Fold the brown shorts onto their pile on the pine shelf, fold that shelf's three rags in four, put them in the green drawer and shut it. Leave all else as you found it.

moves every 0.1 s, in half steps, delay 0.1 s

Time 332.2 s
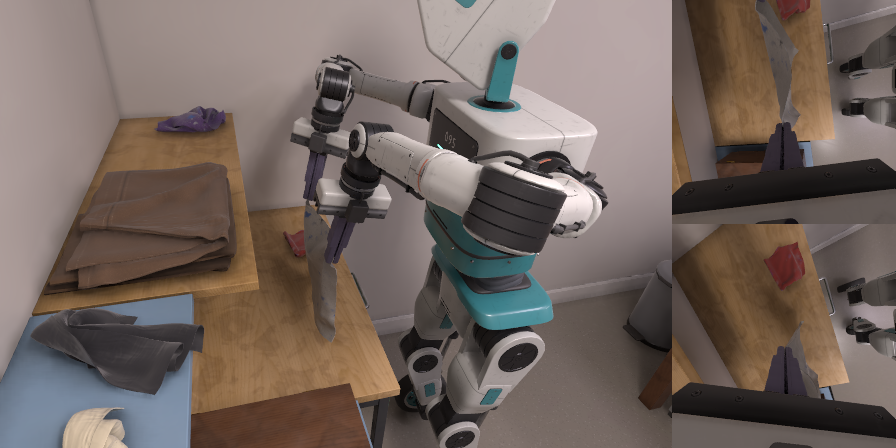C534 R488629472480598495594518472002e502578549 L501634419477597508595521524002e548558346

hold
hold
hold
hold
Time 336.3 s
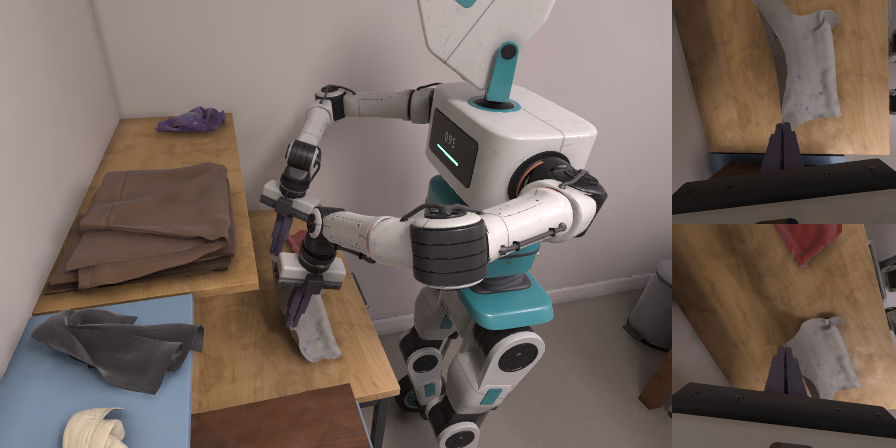C534 R469664467474596493592522467002e501594545 L483669413472596502594527523002e537575352

R537452509504496495500 L539452510501500496500
R539452510502496494500 L539454510501500496500
R539454510501496496500 L539454510501500496500
R540456511503496497500 L540454511500500494500
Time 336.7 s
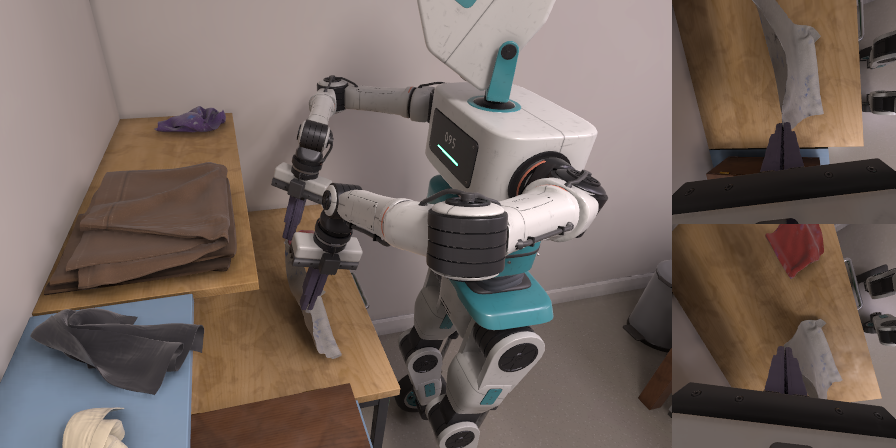C534 R477654469477597494593520469002e501589548 L491659415475597503594524524002e540569349

R542456510504496495500 L543456511500500494500
R543458511502496494500 L543460511501500496500
R545462512501496496500 L543462511501500496500e515472495
R548466512503496497500 L548464512e514472499
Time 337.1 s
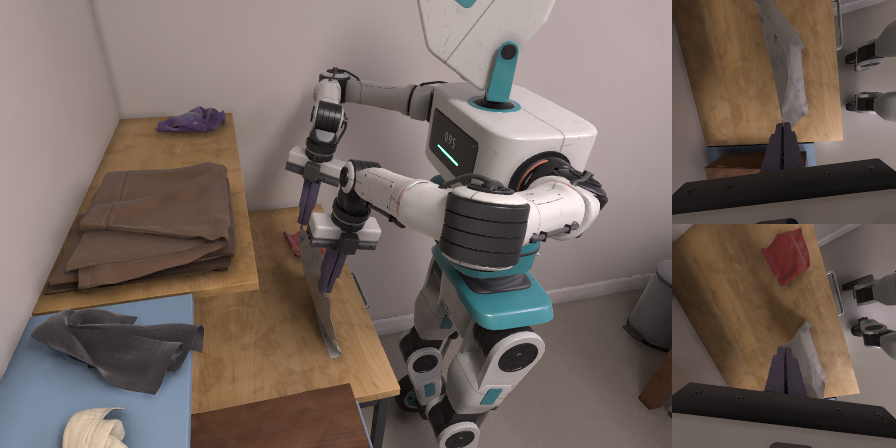C534 R487644472480598494595518473002e502585550 L501649417478597503595521524002e543564348

R550468512503496497500 L550468512500500497500e514476496
R550470512503494497500 L550470512501500496500e513480498
R552472513501494496500 L552470513501500496500e513480498
R552476513501496496500 L552476513501500496500e511482499
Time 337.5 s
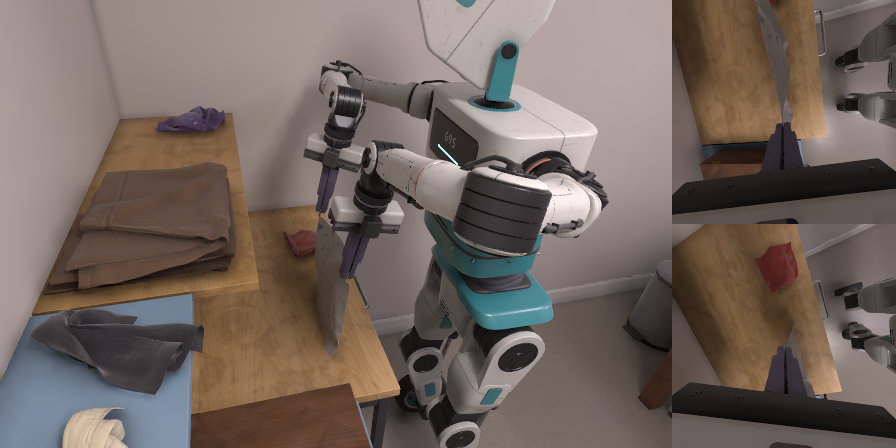C534 R498637474482598495596516477002e503581552 L512642420480598504595518524002e546559347

R532484509 L532486509
hold
R500500500501500498500 L500500500
hold
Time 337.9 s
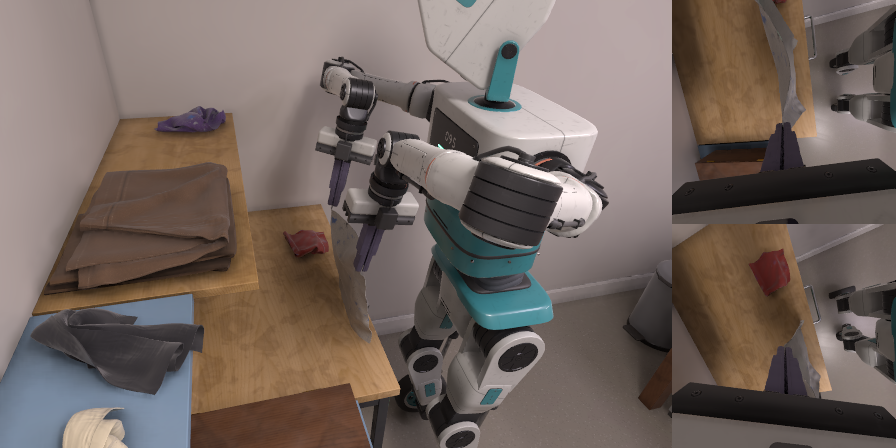C534 R503635476483598496596515477002e504580552 L516641421481598504596517524002e547557347

hold
hold
hold
hold
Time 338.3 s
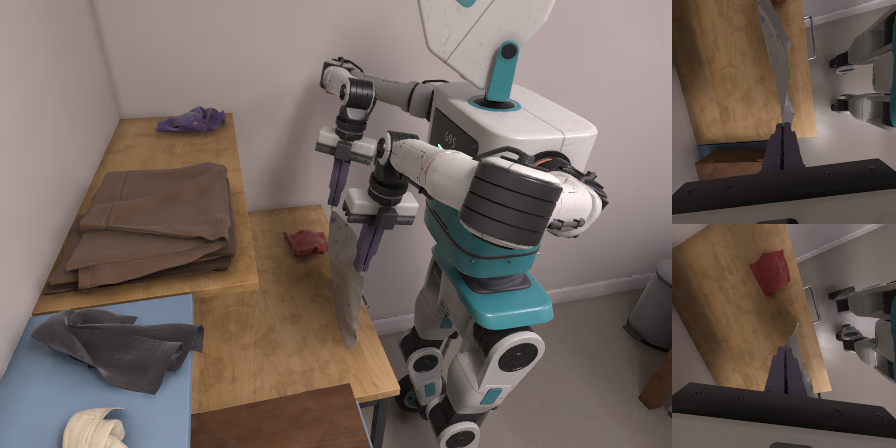C534 R503635476483598496596515477002e504580552 L516640421481598504596517524002e547557347

hold
hold
hold
hold
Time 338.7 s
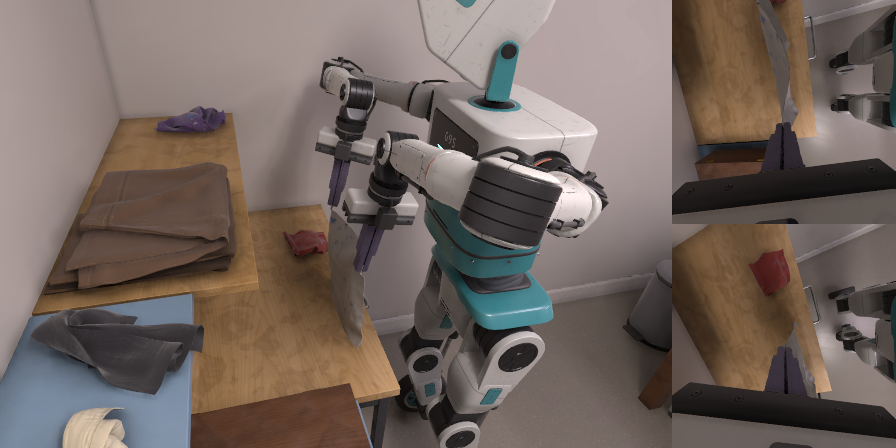C534 R503635476483598496596516477002e504580552 L516640421481598504596517524002e547557347

hold
hold
hold
hold
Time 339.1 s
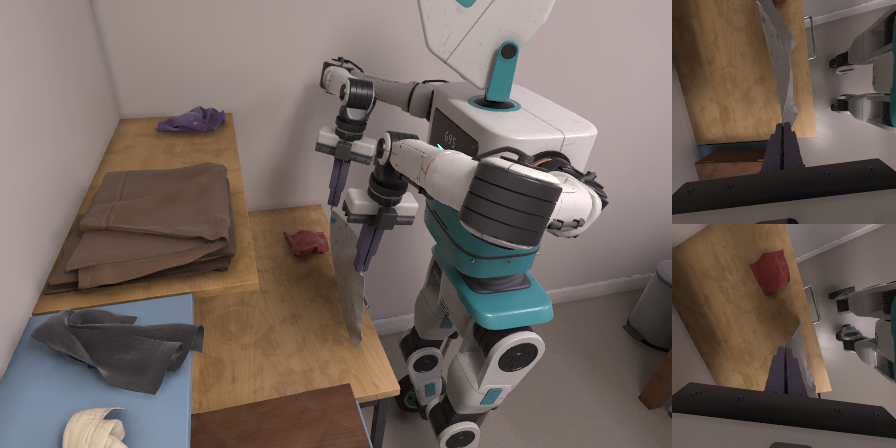C534 R503635476483598496596515477002e504580552 L516640421481598504596517524002e547557347

hold
hold
hold
hold
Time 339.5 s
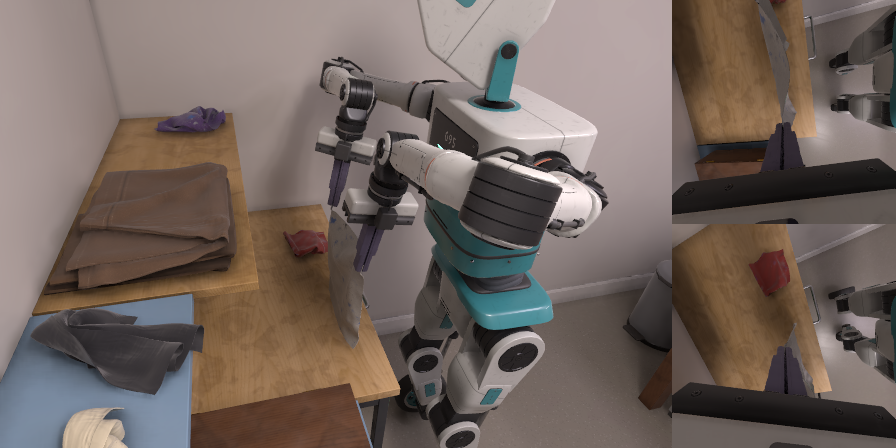C534 R503635476483598496596515477002e504580552 L516640421481598504596517524002e547557347

hold
hold
hold
hold
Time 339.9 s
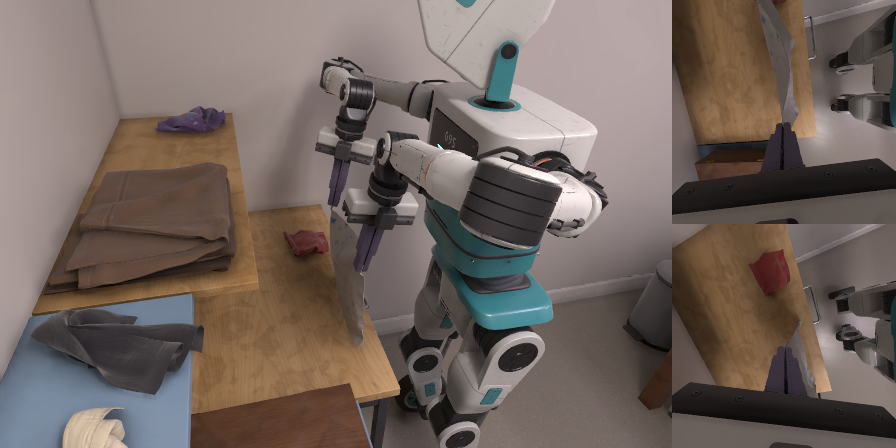C534 R503635476483598496596515477002e504580552 L516640421481598504596517524002e547557347

hold
hold
hold
hold
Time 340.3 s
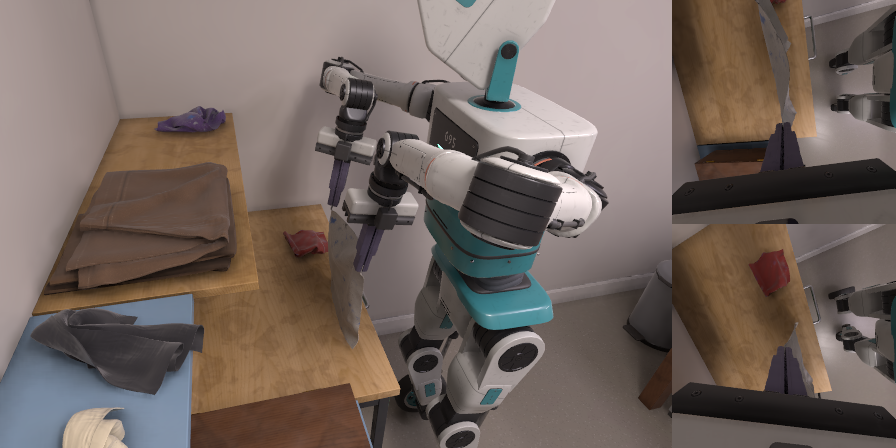C534 R503635476483598496596516477002e504580552 L516640421481598504596517524002e547557347

hold
hold
hold
hold
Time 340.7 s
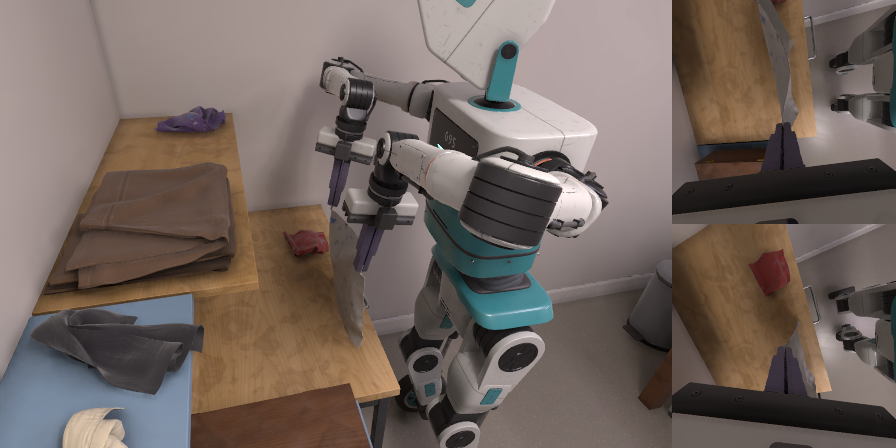C534 R503635476483598496596515477002e504580552 L516640421481598504596517524002e547557347

hold
hold
hold
hold
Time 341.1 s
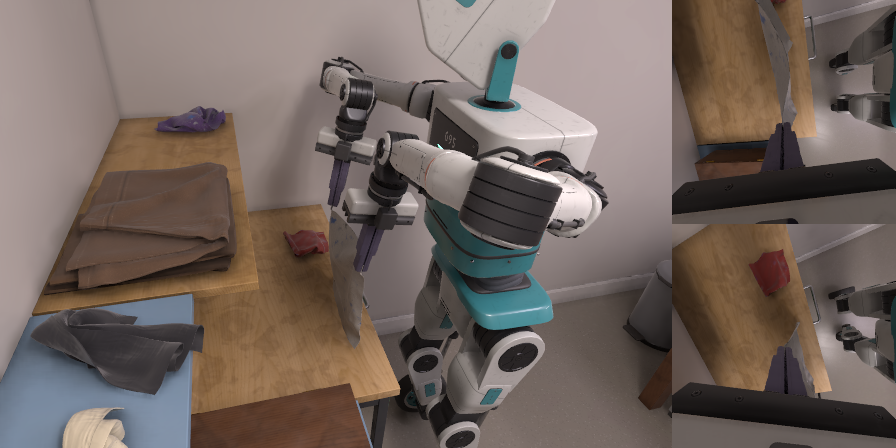C534 R503635476483598496596516477002e504580552 L516640421481598504596517524002e547557347

hold
hold
hold
hold
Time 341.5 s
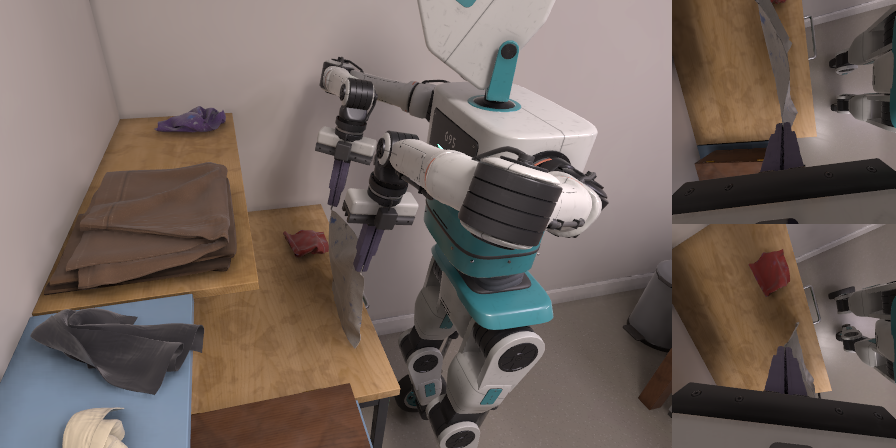C534 R503635476483598496596515477002e504580552 L516640421481598504596517524002e547557347

hold
hold
hold
R491518498499500502500 L491518498499500502500
R483534496499502502500 L483534496
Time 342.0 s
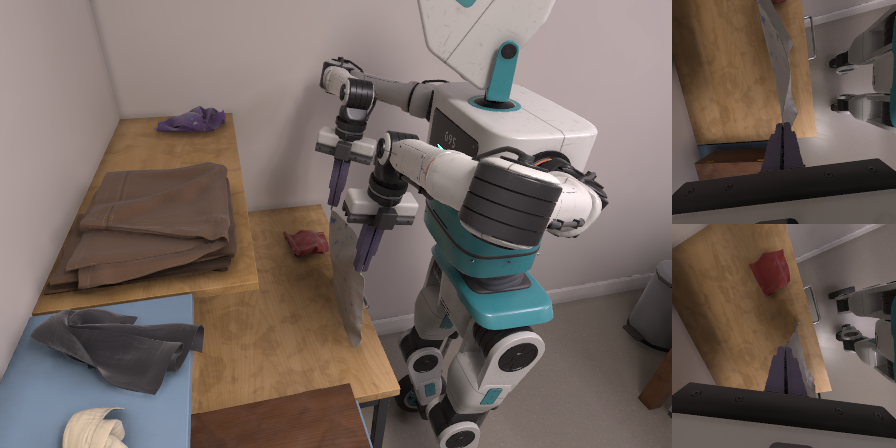C534 R502636475483598496596516477002e504581552 L516641421481598504596518524002e547558348

R477536493499504502500 L477536496500500503500
R473530492 L474530493
R468524491499502504500 L468524491500500503500
R464520490499504504500 L461520490
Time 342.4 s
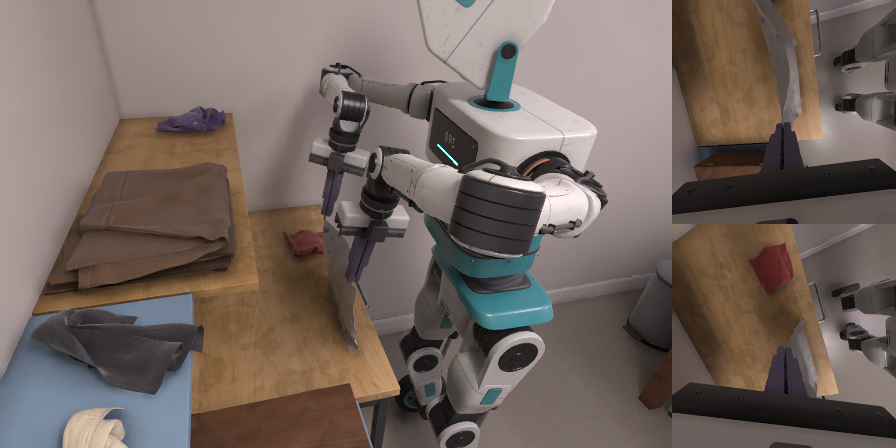C534 R498642474482598495596516475002e503584552 L512648420480598504595519524002e545561348

R461518490499504502500 L458518490
R458518490499502502500e497506495 L460518489499500502500
R461520490497502503500e498502496 L461520490499500504500
R463522491497504503500 L463520491
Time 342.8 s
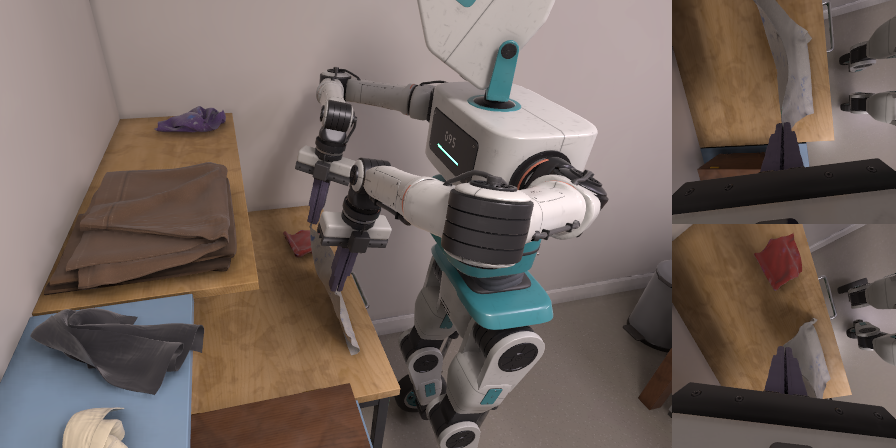C534 R488647472480598495595518473002e502586550 L502652417479598503595520524002e542565348

R463522491 L465522491500500503500
R464522490499502504500 L464522490499500504500
R465524491499502504500 L464524490e489508509
R465524491499504504500 L465524491499500504500
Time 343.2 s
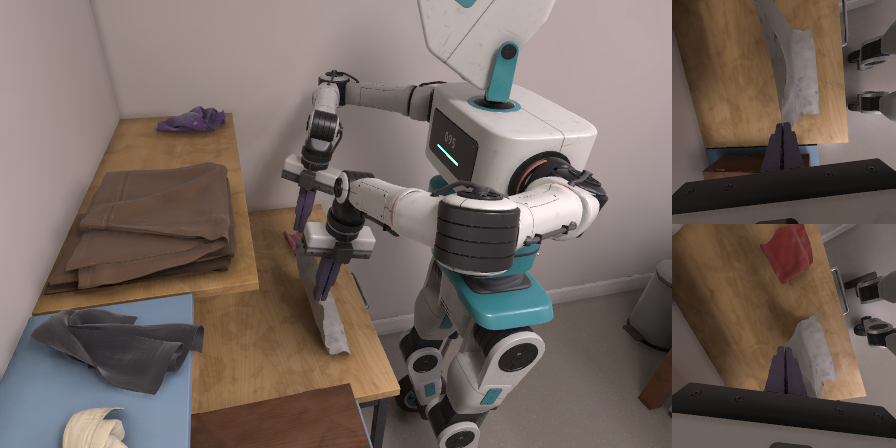C534 R480653470478597494593519470002e501588548 L494658415476597503595522523002e540568349

R465526491497504503500 L465524491
R468526491497502503500 L467528492500500503500
R468528494499502504500 L468530494499500504500
R470530492499502504500 L470530492
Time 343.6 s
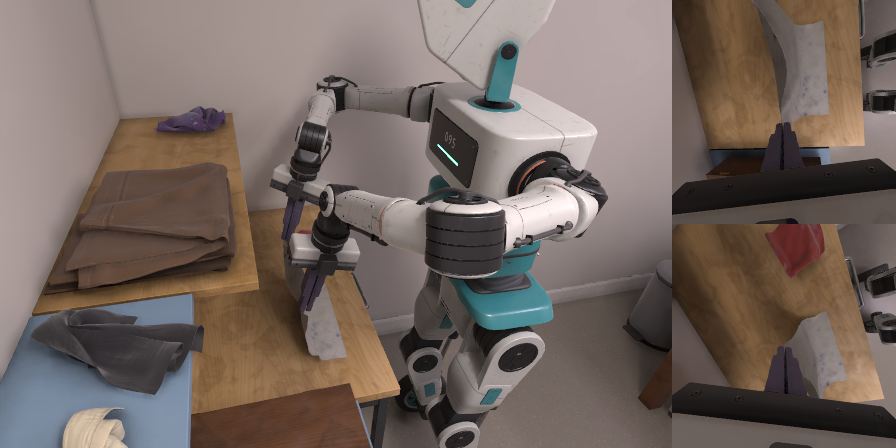C534 R473658468476597494592521468002e501591546 L486664413474597502594525523002e538572351

R470532492497502503500 L470530492500498503500
R471532494497502503500 L471530494499500504500
R474532493497502503500 L474532493
R474532493 L475534492500500503500
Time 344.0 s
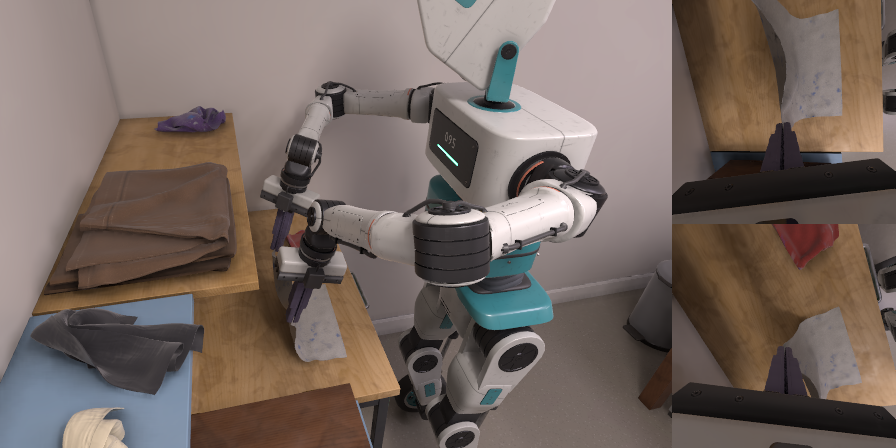C534 R466666466474596493591522466002e500595544 L480670412472596501593527523002e535577353

R477534493500502503500 L477536493
R477536493500502503500 L476536495500500503500
R478536494499502502500 L477536496
R480536496499502502500 L480534496499500502500
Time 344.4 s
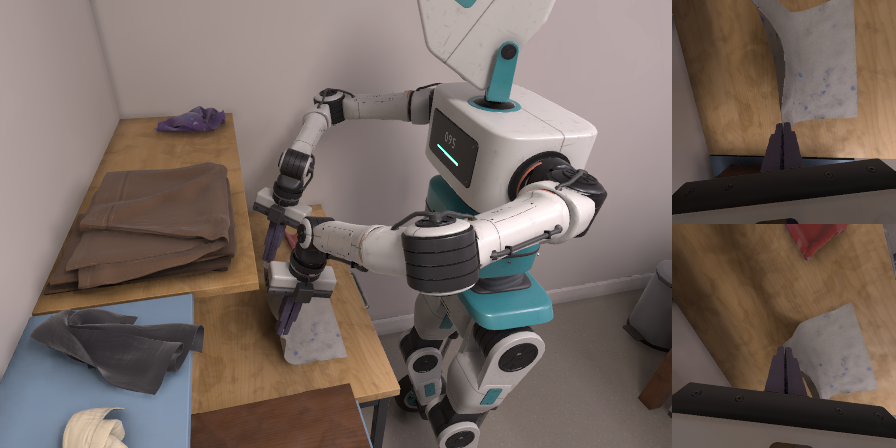C534 R461673465473596493591523465002e500599541 L475679411471596502593528523002e533582355

R487522497 L487520497
L498508499500500503500
L501500498
hold
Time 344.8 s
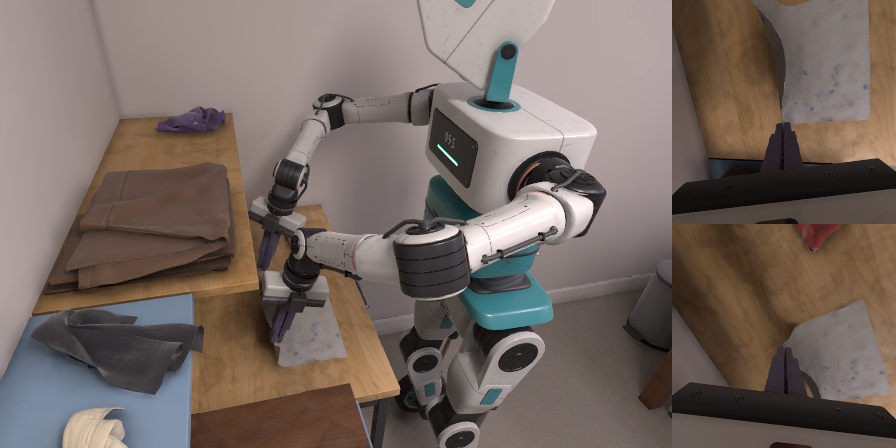C534 R459677464472596493590524464002e500600540 L473682410470595501593529523002e533584355

hold
hold
hold
R520496507499498504500 L516496503499500502500e501490498
R541492514499496507500 L534492506496498505500e504484495
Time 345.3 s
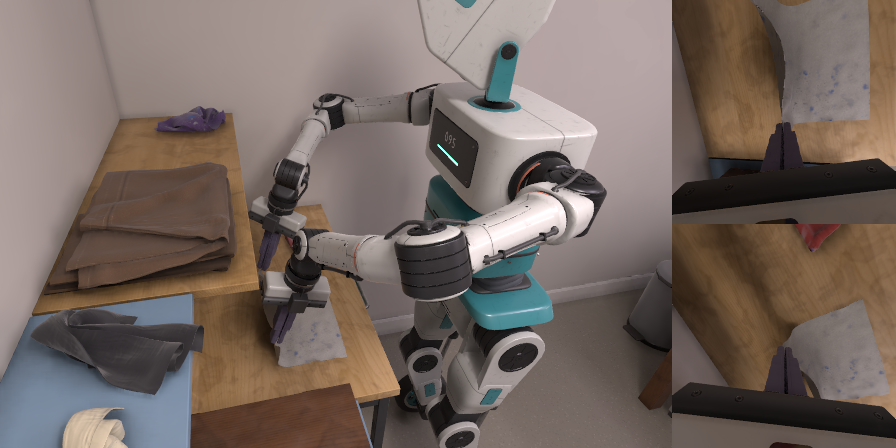C534 R460677465471595493590525464002e500600541 L474682410469595501593530523002e533583355

R548492515500494506500 L542492507493498505500e504488495
R548496512500494506500 L542498507495498503500e503492497
R545502512502494507500 L537502506496498505500
R546508514502492507500 L536502507498500506500
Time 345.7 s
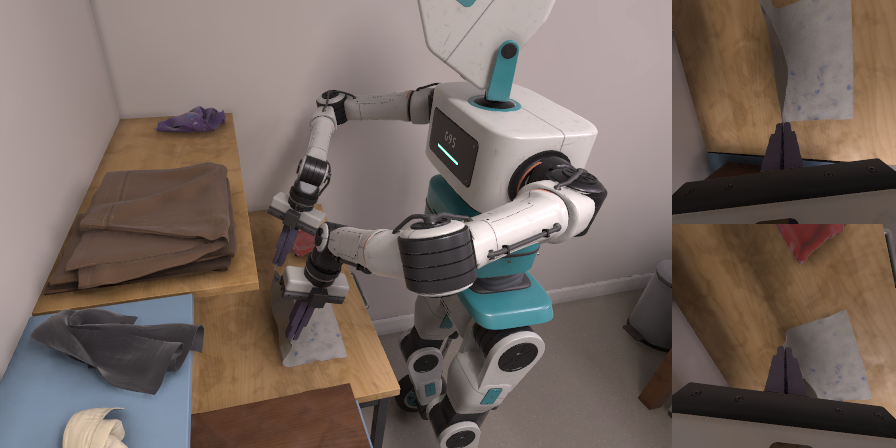C534 R471676468466594491590530468002e502600547 L483681412465594497591534523002e534581354

R546514511502492507500 L539508507498500506500
R545520510502494507500 L537514509498500506500
R540524511501494508500 L536518510498500506500
R540526511501494508500 L533520510498500509500
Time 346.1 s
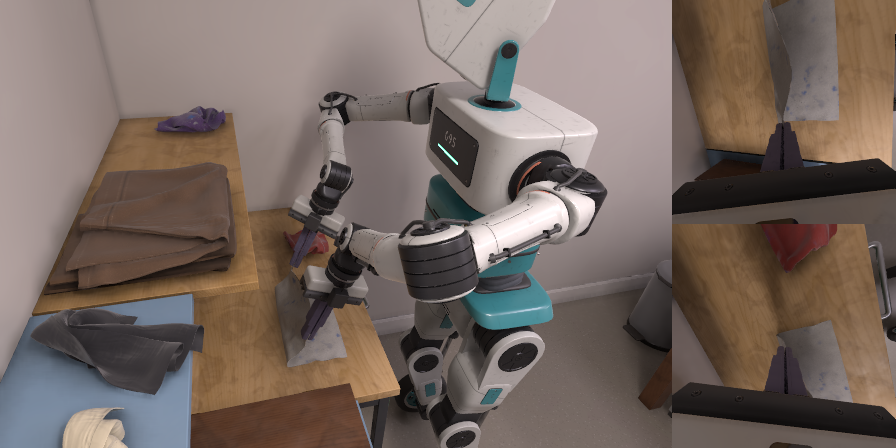C534 R480680470461591490590536474002e504603551 L491684414461592495589539522002e534584354

R539528510501494508500 L532522509498500509500
R537530509501494508500 L532526506498500509500
R533534508501496508500 L529528506498500509500
R530536508501496508500 L527528508498500509500e491530516
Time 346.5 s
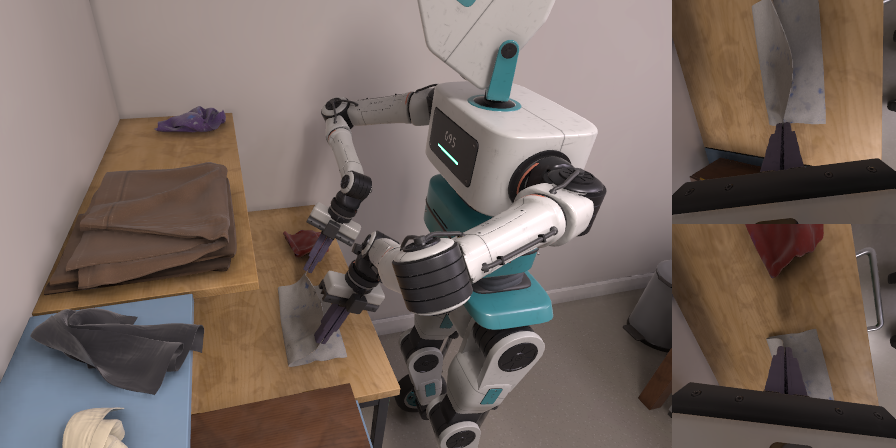C534 R489687472455589489588542477002e506608552 L498689415455589494586546522002e533591355

R529538506501494508500 L523530507498500509500
R526540507501494508500 L522532506498500509500
R523544507502494507500 L520534504499500507500
R519542506502494507500e496510483 L519534503498500506500
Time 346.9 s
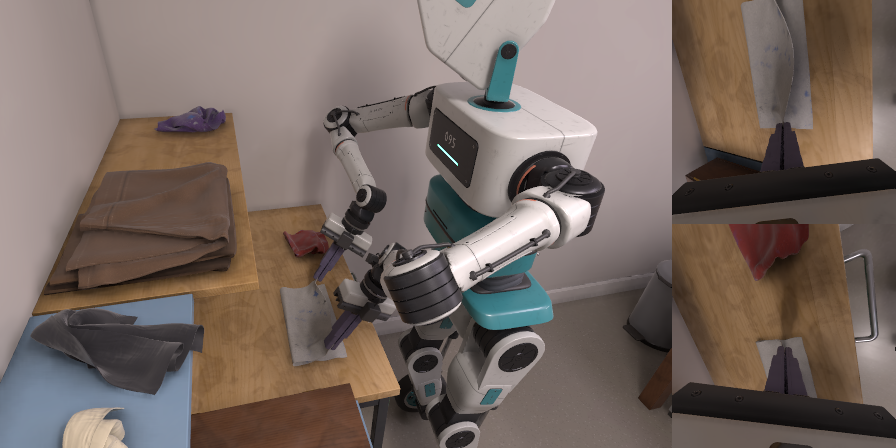C534 R494694474451586487586547481002e508613552 L502695417450586493584551521002e532596358

R510526504e489494482 L510522501
Re492492491
hold
hold
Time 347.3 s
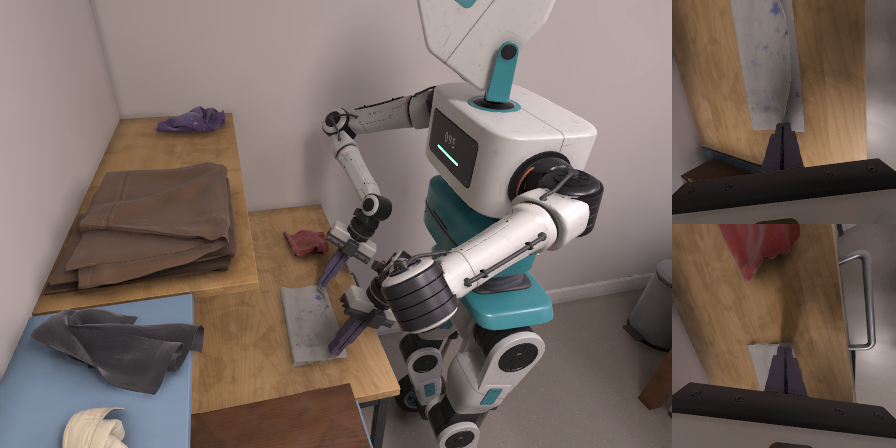C534 R496699474449585487585549483002e507614549 L504699417448585492582553521002e532602359

R502500501500500500510 L502500501502500501510
R504500501500500500514e497496495 L503500500500500500516
R504500501e495494493 L506498500
R504496501e497494497 L506496502
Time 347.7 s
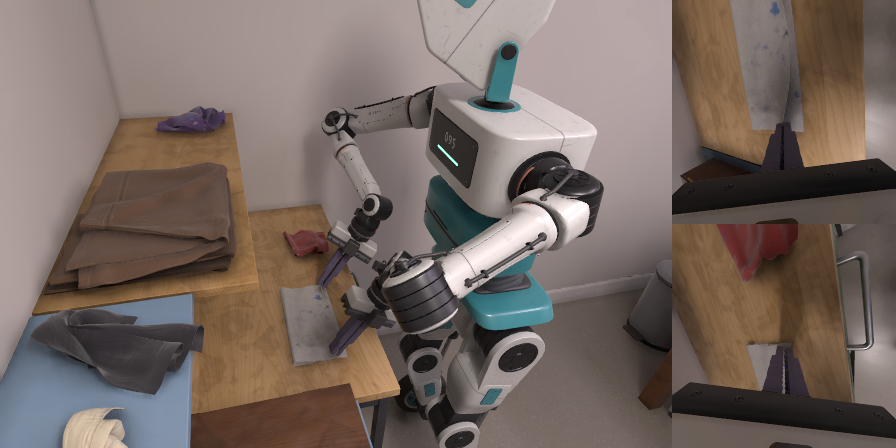C534 R496699475449585487585549483016e506613548 L505699417448585492582553521016e532602359

R510490504501502493500 L510490504502500494500
R517478504501506487504 L515478505505500488500
R522462506502508483500 L520462504504500483500
R522454506500508482500 L524454505503500481500
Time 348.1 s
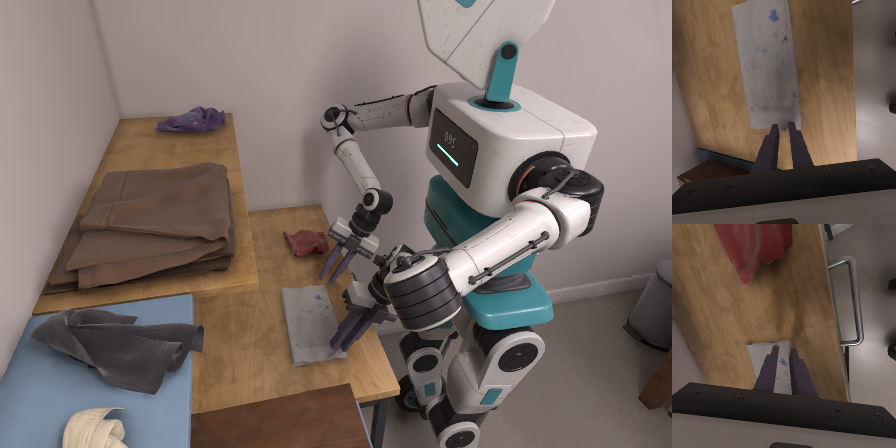C534 R500694476456589489589542480020e506609550 L508694418455589494586545522018e532597357

R515468505501504487500 L515470505502500489500
L504490501501500496503
hold
hold
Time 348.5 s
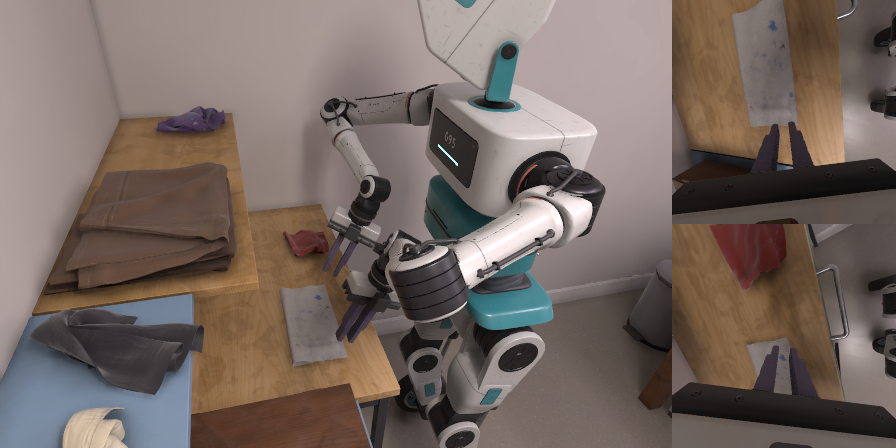C534 R502690476461591490590537478020e505606551 L510690418460591495589540522018e533593355

hold
hold
hold
R483484504498512496503 L499494502501492498500
R468468509498524490504 L496490502504486498500e496490505
